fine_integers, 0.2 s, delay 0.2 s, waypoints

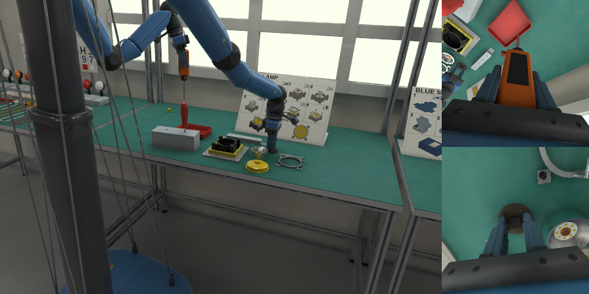R 547 -403 22, 0 1 -100, -99 -13 0, 28. L 529 23 322, 20 -19 -96, 71 70 1, 46. Base. Camera -693 -817 567, 81 43 -40, 48 -88 3
54664,-40340,2164,-23600,20636,130,2804,52935,2272,32201,11146,26567,-1426,4635,0,0,0

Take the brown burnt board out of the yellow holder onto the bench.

54670,-40168,6841,-21961,22367,112,2804,52808,2300,32368,11290,26462,-1454,3662,1,0,0
